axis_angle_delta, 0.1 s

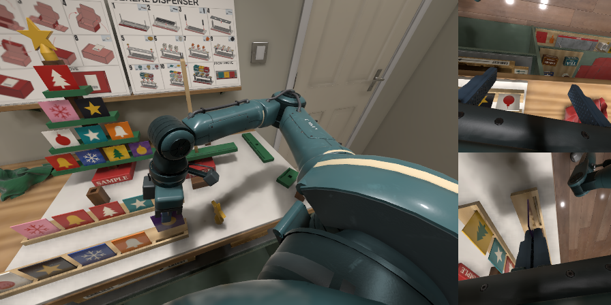R 342 -94 107, 10 24 -96, -91 41 1, 1. L 342 314 145, 25 -1 -97, 49 86 12, 110. Base. Head -44 36. Camera 93 -60 440, 58 -56 -59, -69 -72 0

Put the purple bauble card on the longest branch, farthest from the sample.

right position: 1.4 -4.2 2.4; rotation: 0.32 0.72 0.61 0.1; gripper: 0.0
left position: 0.0 0.0 0.0
